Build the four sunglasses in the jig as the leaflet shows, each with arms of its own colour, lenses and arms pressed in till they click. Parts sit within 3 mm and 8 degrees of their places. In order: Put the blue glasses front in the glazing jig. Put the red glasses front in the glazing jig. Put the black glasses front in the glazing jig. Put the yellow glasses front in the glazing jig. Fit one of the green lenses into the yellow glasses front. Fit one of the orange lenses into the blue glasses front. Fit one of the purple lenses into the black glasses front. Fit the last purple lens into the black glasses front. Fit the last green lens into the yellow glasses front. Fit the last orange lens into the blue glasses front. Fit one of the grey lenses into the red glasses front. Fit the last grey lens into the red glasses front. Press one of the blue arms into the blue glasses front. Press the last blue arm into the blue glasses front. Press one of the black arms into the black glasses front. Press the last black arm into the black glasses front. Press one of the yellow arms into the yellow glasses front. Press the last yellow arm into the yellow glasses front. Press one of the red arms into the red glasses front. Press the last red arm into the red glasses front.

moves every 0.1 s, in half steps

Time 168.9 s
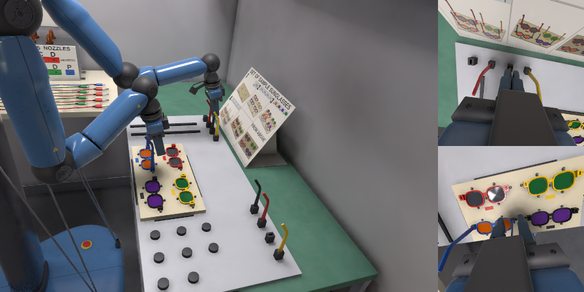C533 R472648462520598507530501404030e414623401 L516648541520598507531500405007e429605514

R584498473 L461486449
R590502452 L446494427
R591504443499500499500 L441500413
R591504440 L443500403
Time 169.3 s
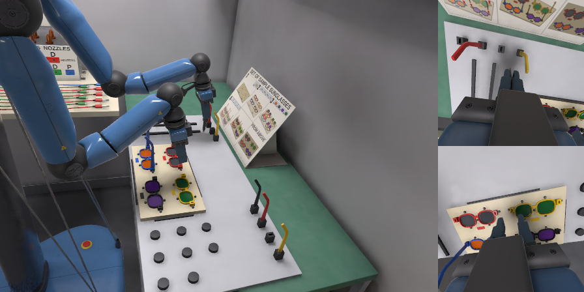C533 R492648453520598507530501404030e421622404 L505646527520598507531501405007e419612507

R594504440 L449500400
R596506441 L454500398
R594506443 L457500398
R594506443 L456500396
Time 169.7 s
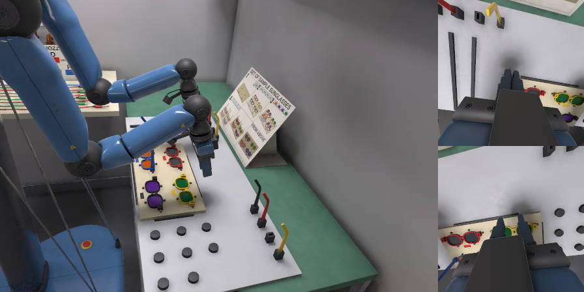C533 R510649442520598507530500405030e432620406 L496645507520598507531501405007e409617499

R594506443 L457500395
R593504441500498500500 L457500395
R588504445 L457498398
R578504452 L457498398
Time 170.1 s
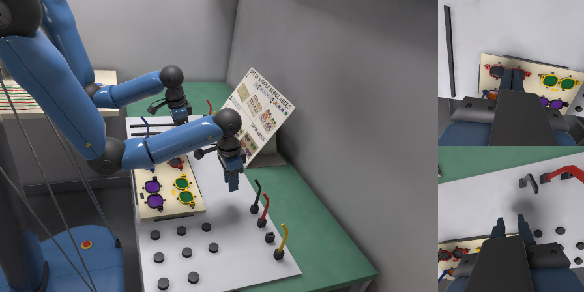C533 R533650428519598507531501405030e447615405 L485645482520598507531501405007e402619493

R559504464 L457500398
R538502476 L457500398
R517500489 L460498404
L462498412
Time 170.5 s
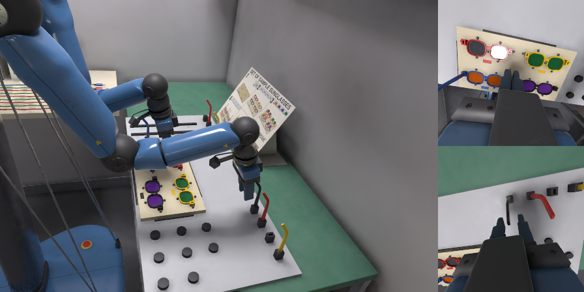C533 R542651422520598507531501405030e454611404 L477645463520598507531501405007e399620488

R500498500 L471500434
L483500458
L492500480
hold
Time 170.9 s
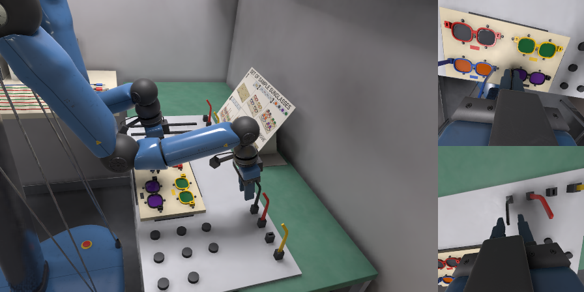C533 R542651422520598507531501405030e454611404 L472645450520598507531501405007e398619485

hold
hold
hold
hold
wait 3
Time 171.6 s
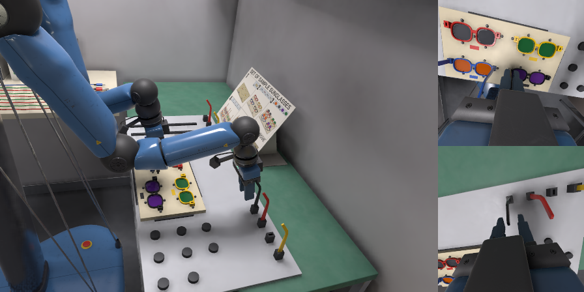C533 R542651422520598507531501405030e454611404 L472645450520598507531500405007e398619485

L499498499
hold
L499498499
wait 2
R514504503 L494504497
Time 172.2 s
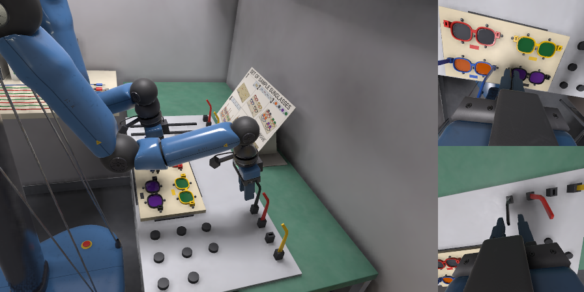C533 R542651422520598507531501405030e454611404 L471645450520598507531500405007e398619485

R530510505 L489508494499500499500
R539512510 L487510495
R542512513 L492510497
R536508513 L496510498
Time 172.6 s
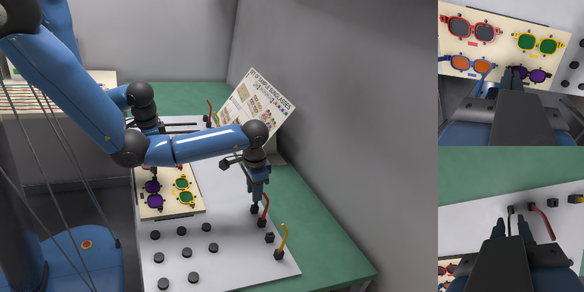C533 R550654424520598507531501405030e460607405 L469647449520598506531500405007e396620486

R525504507499500499470 L497510500
R511502503 L499512499
R501500501500500500500 L499514499
L500512500
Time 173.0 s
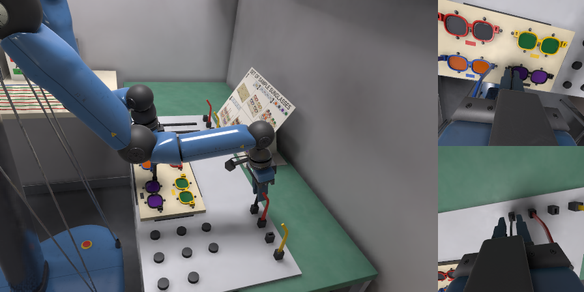C533 R553655425520598506531500405017e463605406 L469649448520598506531500405007e395620486

L500512500
L500514500
L499516501
L499516501
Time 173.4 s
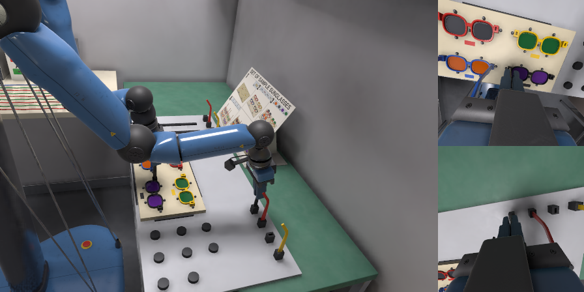C533 R553654425520598507531500405007e463605406 L469650448521598506531499405007e395620487

hold
hold
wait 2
R504502499
hold
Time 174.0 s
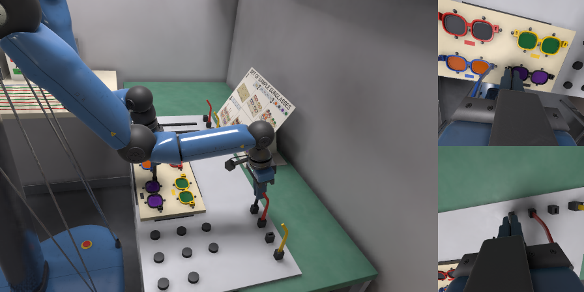C533 R553654425520598507531500405007e464605406 L469650448521598506531499405007e395620487

hold
hold
R503480500 L501508501
R500460500 L501500501500500500523
R489458500 L500498500
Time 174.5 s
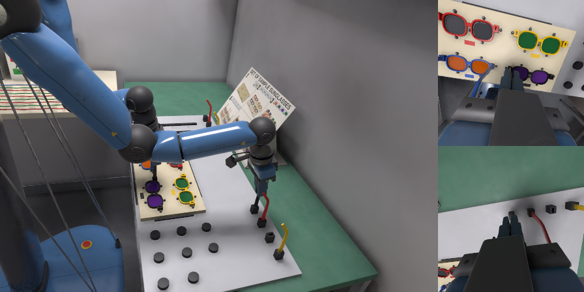C533 R553650425520598507531500405007e464604406 L469650448520598506531499405007e395620486

R473468498
R445482494
R420494490 L499500501
R406500489
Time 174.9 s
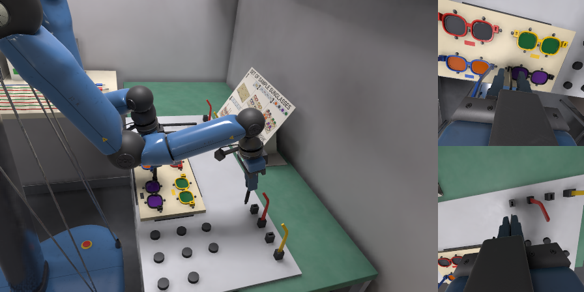C533 R542646424520598507531500405007e455610405 L469650448521598506531499405030e395620487

R398500491 L501498501
R394500489 L515490505
R396500488 L533482513
R396500488 L550484530
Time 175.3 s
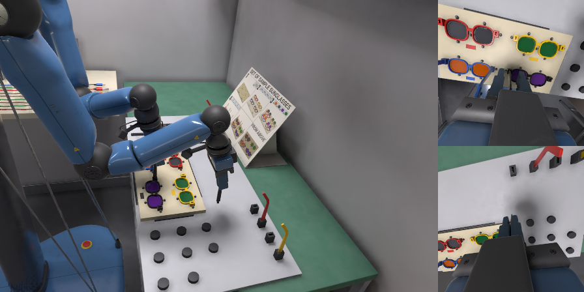C533 R520645421521598507531500405007e436619401 L473648450521598506531499405030e397620486

R396500488 L558490547
R397500489 L553496571
R397500489 L545502592
R401500491 L542506601
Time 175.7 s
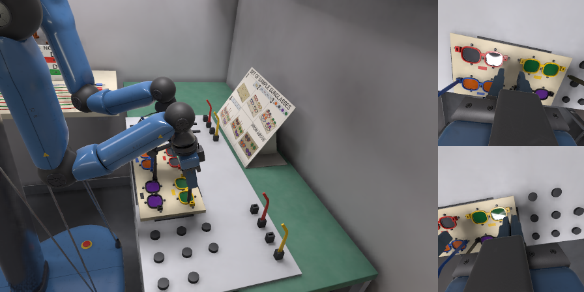C533 R497645419520598507531500405007e416623397 L484647465520598506531499405030e403619488

R414500493 L543506602
R437500493 L543506602
R461500496 L543506602503500500500
R482502498 L543506602
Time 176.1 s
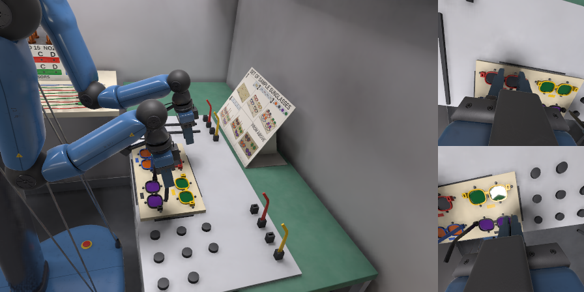C533 R483645417520598506531500405007e402622393 L492648485521598506531499405030e407618494

L544506601
L544504601500500500500
L542504601
L539504595
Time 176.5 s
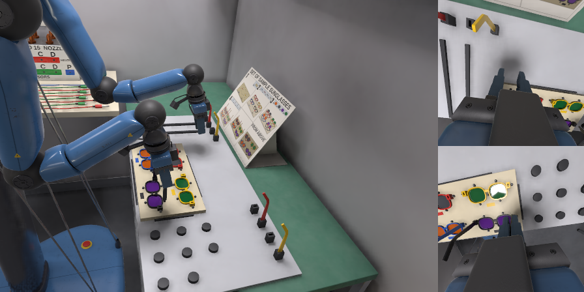C533 R482645417520598507531500405007e402622393 L502650507520598506530499405030e415615501

L534504586
L526502563
L518502540
L509500519
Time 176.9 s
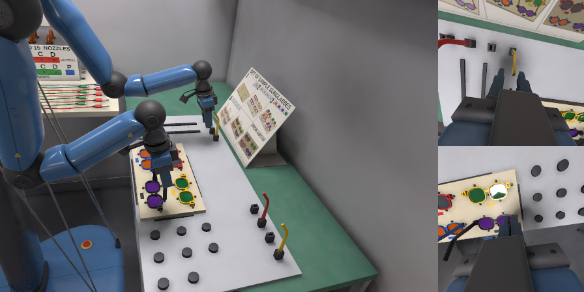C533 R482645417520598506531500405007e402622393 L509651525520598506530499405030e421611507

hold
hold
L499500499
hold
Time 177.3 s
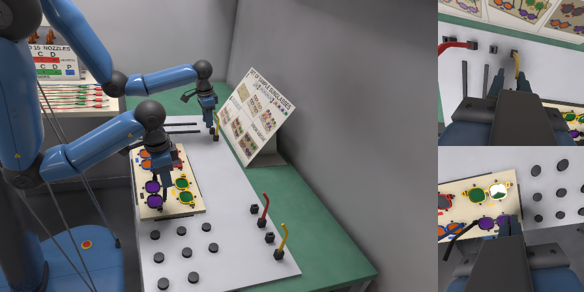C533 R482645417520598507531500405007e402622393 L509651525520598506530500405030e421611507

hold
L500500500
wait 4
R497498500
hold
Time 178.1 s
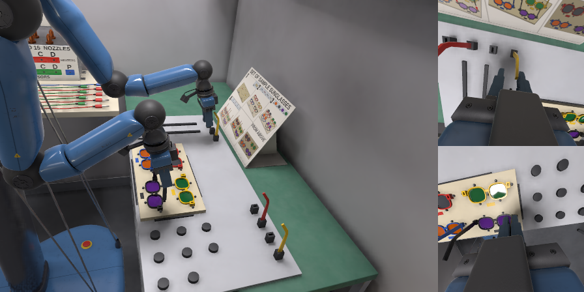C533 R482645417520598507531500405007e401622393 L510651525520598506530500405030e421611507

hold
hold
R493504495500502500500 L514504503
R486508491501504499500 L531508507
R486510491 L539510510
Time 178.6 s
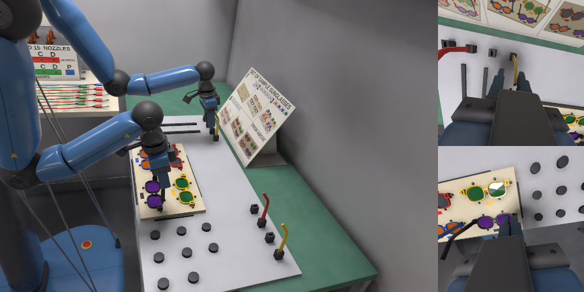C533 R480646416520598507529500404007e399622392 L513652526520598506530500405030e424609507

R488510492 L543512512
R493510495 L536510510
R499510499 L524506508500500500470
R500512500 L510502505
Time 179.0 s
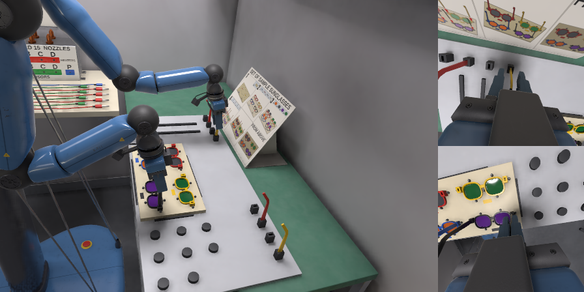C533 R479648415521598507529501404007e396622392 L520654528520598506530500405030e431605509

R500514500
R499512501 L500498500
R499512501
R500514500
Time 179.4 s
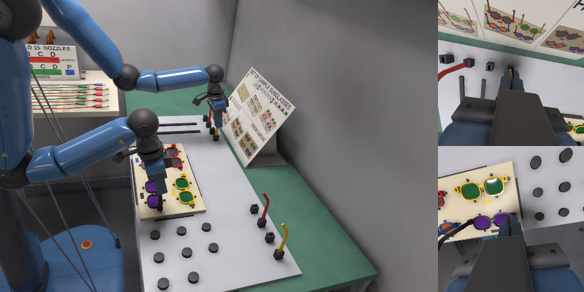C533 R479650415521597507529500404007e395621391 L521654528520598506530500405007e431604509

R500516500
R500516500
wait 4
L503502500
hold
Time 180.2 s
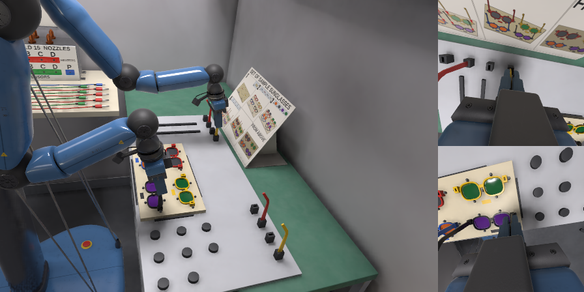C533 R479650415521598507529500404007e395621391 L521654528520598506530500405007e431604509

hold
L503500500
hold
R500514500 L503496500
R500508500 L503478500
R500502500500502500523 L503460497
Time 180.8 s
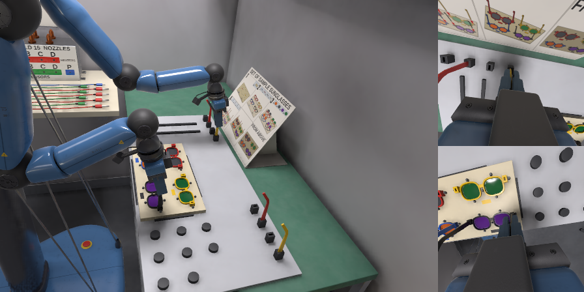C533 R479650415521598507529500404007e395622391 L521652528520598506530500405007e432604509

R500500500 L496462487
R500500500500500500500 L490472471
L480484443
L472494420
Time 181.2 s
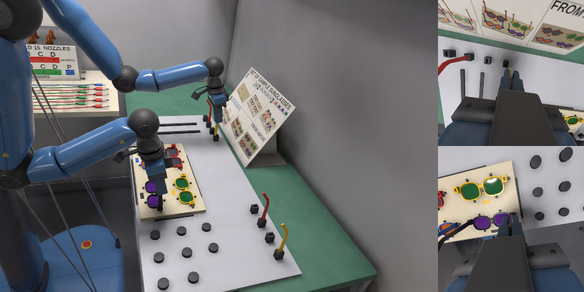C533 R479650415521598506528500404010e395622391 L520646524520598506531500405007e430606506

L465500407
R501498501 L464498402
R515490505 L463498401500502500500
R532482508 L464500400
